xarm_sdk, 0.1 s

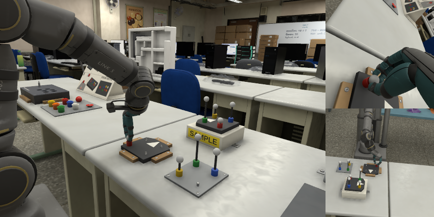R 410 105 47, 0 -1 -100, 41 91 -1, 11, tips 12 27 104, 18 52 105, 3 50 105. Base. Camera 34 -434 326, 67 69 -28, 72 -69 2
arm.set_servo_cartesian([410.4, 104.6, 46.8, -179.4, 0.1, 155.5])
arm.set_gripper_position(120)
arm.move_thumb(11.9, 27.1, 104.1)
arm.move_index(17.7, 52.4, 105.0)
arm.move_middle(3.2, 49.6, 104.8)
base.move(0.0, 0.0, 0.0)

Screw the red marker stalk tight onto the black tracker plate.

arm.set_servo_cartesian([410.6, 104.4, 46.7, -179.9, 0.2, 122.0])
arm.set_gripper_position(0)
arm.move_thumb(14.0, 39.8, 100.1)
arm.move_index(17.0, 43.3, 102.3)
arm.move_middle(3.4, 47.2, 103.8)
base.move(0.0, 0.1, 0.0)
